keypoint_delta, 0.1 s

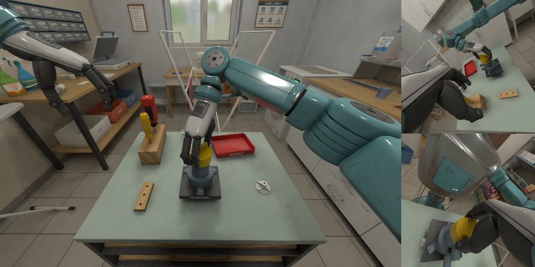R -1 261 277, -1 100 -1, -51 -1 -86, 51, tips 14 11 124, 25 78 126, 6 78 126. L -253 132 294, 0 100 -1, -91 0 -42, 64, tips 15 -7 125, 24 -86 126, 6 -86 125. Base. Head 0 35. Camera 1283, 0 57 82, 100 0 0

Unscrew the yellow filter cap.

R499500498476499496528501508t502519498i499491499m500490498 L500500500496499497504499501t500499500i500500500m500500500 B500500500
